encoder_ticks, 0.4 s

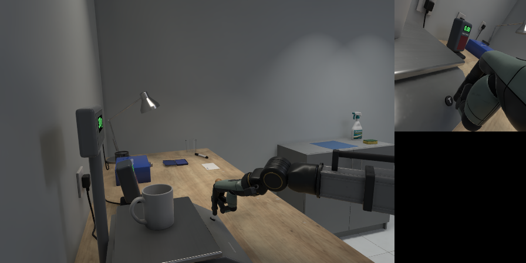R joints -44 91 69 68 -13 -34 24, 570 492 84, 24 28 -93, 83 44 35, 0, tips 21 44 81, 17 50 125, 6 43 75, -10 40 66. Torso joints 591. Camera -137 729 449, 96 -25 -16, -26 -97 -3
1549,3084,69,68,1899,1661,2323,0,21,44,81,17,50,125,6,43,75,-10,40,66,591

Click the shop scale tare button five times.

1543,3071,71,71,1886,1672,2338,0,21,44,81,17,49,124,6,44,75,-10,40,66,592
